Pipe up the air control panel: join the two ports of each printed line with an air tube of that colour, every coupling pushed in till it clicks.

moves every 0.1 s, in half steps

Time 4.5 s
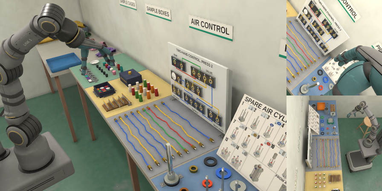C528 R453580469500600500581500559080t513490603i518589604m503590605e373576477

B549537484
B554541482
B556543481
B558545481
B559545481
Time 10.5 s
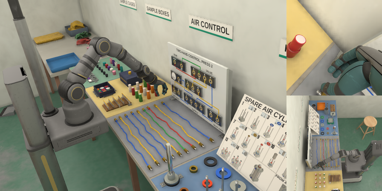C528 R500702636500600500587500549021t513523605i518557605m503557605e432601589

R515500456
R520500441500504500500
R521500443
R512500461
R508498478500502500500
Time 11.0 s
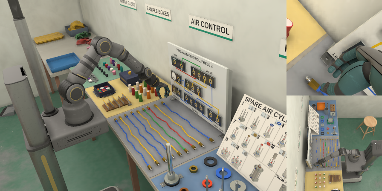C528 R503702627500600500588500548021t513523605i518557605m503557605e435599584

R502498491
hold
hold
R500520498503500505500
R500538498504500509500
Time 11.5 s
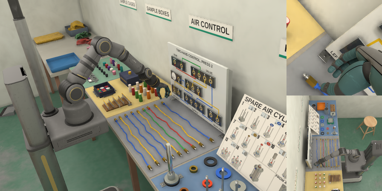C528 R504703626500600500588500547021t513523605i518557605m503557605e435599583

R500558498504500511500
R500562498
R500554500
R498542500500498502500
R500524500
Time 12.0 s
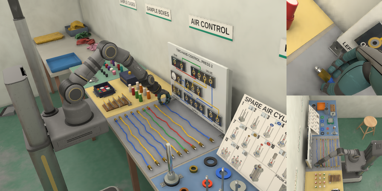C528 R504713626495600502588503547020t513523605i518556605m503556605e441606583

hold
hold
hold
R495514497t500506500i500497501m500497501
R493514497
Rt500507500i500496501m500497501
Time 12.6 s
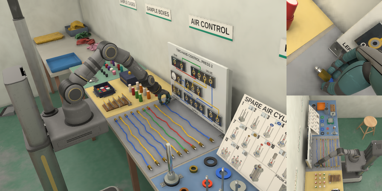C528 R504713626496600503588502548016t513525605i518554606m503554605e441606583

Ri500495500m500496501
Rt500502499i500497499m500499500
Rt501508497i500493498m500498499
Rt501515495i500489496m500496498
Rt502519493i500485495m500494498
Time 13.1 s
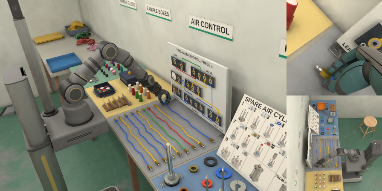C528 R504713626496600503588502547010t513530604i518554606m503552605e441606584

R502500500500500500500
Ri499485495
R500500502
hold
Rt502516494i499485495m501495498
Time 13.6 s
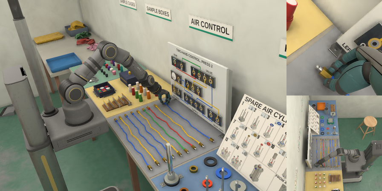C528 R504713626496600503588502547008t513532604i518553606m503551605e441606584

hold
Rt502515494i500486495
Rt501507497i500492497m500499499
Rt500496500i500500499m500503500
Rt500491500i499504499m500505500
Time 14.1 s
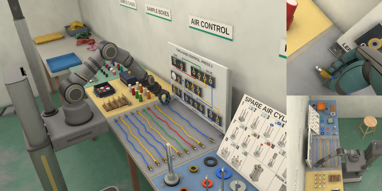C528 R504713626496600503588502547009t512530604i518553606m504552605e441606584

Rt500491501i499504500m500505501
Rt500492501i499504500
Rt500497500i500502500
Rt500499500
Rm500503500
hold
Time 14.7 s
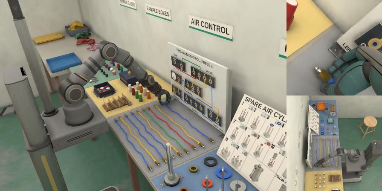C528 R504713626496600503588502547023t512521604i518557605m504556605e441606584

hold
Rt500501500
R500498498500500502500m499501501
R495490497499500504500
R493478495
R493462497m500499500
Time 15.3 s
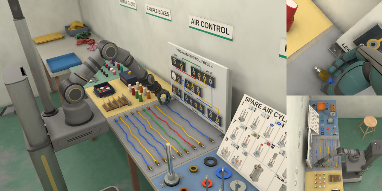C528 R503711626494600502588504547023t512522604i518557605m503558606e441605582

R495452497
R498448498
R500454500
hold
R502486500
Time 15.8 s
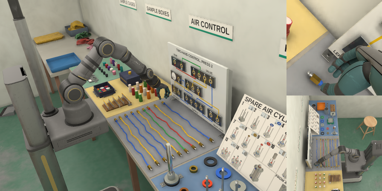C528 R503703626494600502588504547022t512522604i518557605m503557606e439599578

hold
hold
hold
R507516503498498502500
R513532505497496505500
R514550507495496507500
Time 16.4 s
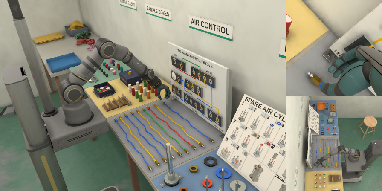C528 R504704626493600502588505548022t512522604i518557605m503557606e440601578

R509556504
R502550502498498502500
R500538500
R500522500
hold
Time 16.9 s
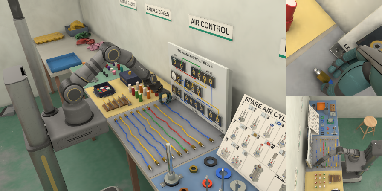C528 R505713627492600500587507549022t512522604i518557605m503556605e444607580

R498508498
Ri500500501m501500501
Rm501501501
hold
Ri500496500m500496500
Ri500494500
Rm500495500
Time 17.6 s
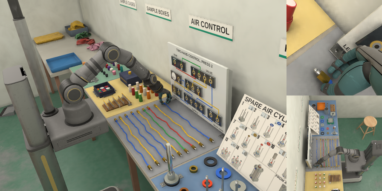C528 R505713627492600501587507549020t512522604i518555606m504554605e444607580

Ri500493499m500495500
Rt500504500i500496499m500499500
Rt501511498i500491497m500499499
R493510497t502517495i499487496m500497498
Rt502518494i499485495m500495498
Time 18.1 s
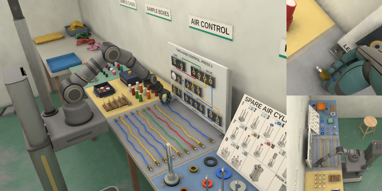C528 R505713627492600501587507549010t513528604i518552605m504550604e444607580

hold
Ri500486495m500495498
hold
hold
Rt502515494
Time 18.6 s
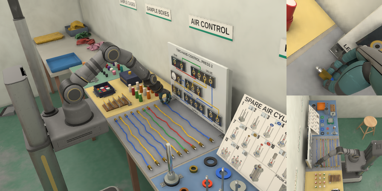C528 R505713627492600501587507549008t513529603i518550605m503549604e444607580

hold
hold
R495484497
R493462495500506502500
R490446492504520497500
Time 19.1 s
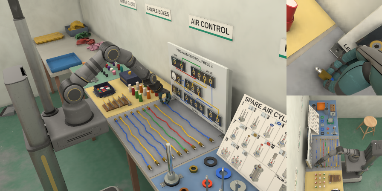C528 R504712627491600500587507549008t512529603i519550605m503549604e443606579

R487444484507536492500
R483456479508550488500
R483464477509556486500
R485470477511560483500
R485474477511560483500
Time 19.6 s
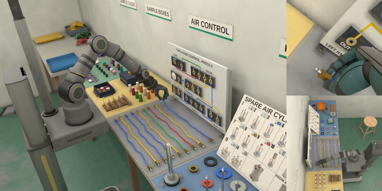C528 R502704624498600506597501524008t512529603i519549605m503549604e427599592

R485476477509560484500
R483478479508560482500
R483478479506560480500
R481480479504560481500
R481480479502558479500
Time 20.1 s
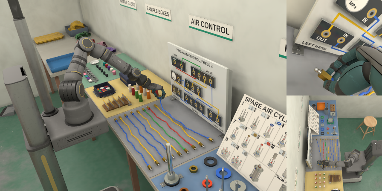C528 R498699619515598511597487478008t512529603i519549605m503549604e405607608

R481482479502558479500
R482482481499558478500
R484484483499558478500e435580530
R491486486498558480500e456578524
R502490491498558480500e486576519
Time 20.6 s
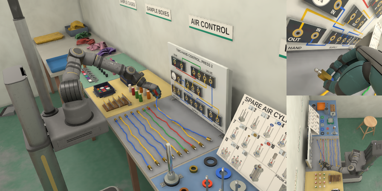C528 R495695615532595502577475442008t512528603i519549605m503549604e390622616

R523498503498558482500e520582518
R545508517497556484500
R561514528498548490500
R563518530497536495500
R545512521500522498500
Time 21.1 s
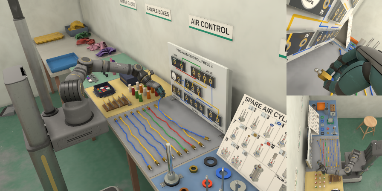C528 R504696618539591487548467419008t512528603i519549605m503549604e400638618

hold
hold
hold
R502500498
hold
R508498500500502500500
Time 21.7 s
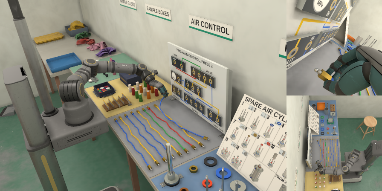C528 R506697619539591485544467417008t512528603i519549605m503549604e405640618

R522496506500506498500
R535494513501510496500
R544494515501512494500
R546494517501514496500
R546494517501512496500
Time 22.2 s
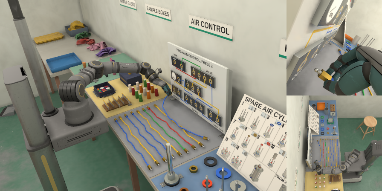C528 R513696622540590482538466414008t512528603i519549605m503549604e414643615

R545496517501510496500
R540496516
R529498512
R520498508
R509500502
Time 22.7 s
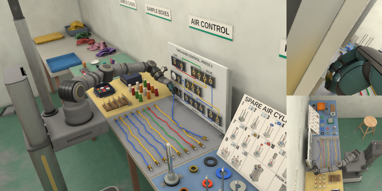C528 R520695625541589481534466412005t509530603i519548605m503547603e428647609

hold
hold
hold
Rt505512497i498491497m500497500
R500496502t505510498i498492498m500498500
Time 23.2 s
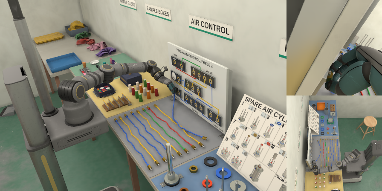C528 R520695625541589481534466412005t509530603i519548605m503547604e428648609

Rt505509498i499493498
R498494502t505508498i500493498m500499500
R498492502t505507498i500494498
R499490504
R498490502t504506498m500499499
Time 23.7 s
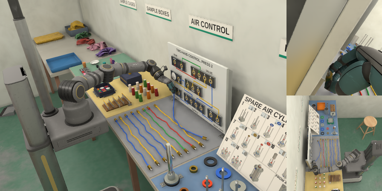C528 R519695625541589481534466412006t509529604i518549605m503547605e428647609

R500492502
Ri499495498
Rm501500500
hold
Rt504506499
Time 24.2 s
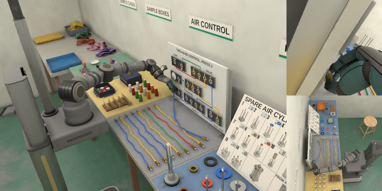C528 R519694626541589481534466412007t509529603i518549605m504548604e428647609

hold
hold
Rt504513496i499490497m500497499
R500500502t506523490i499484493m500494497
R503500504t507528486i499481491m500492496
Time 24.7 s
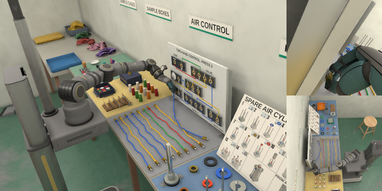C528 R519693626541589481534466412006t509530603i518548605m504547604e428647609

R505500503t507529486i499479490m500490496
R507500503t507525489i498481491m500491496
R507500503t507519493i500485494m500493497
R507500503t509522491i499484493m501492496
R507500503t510524489i497483492m501492496
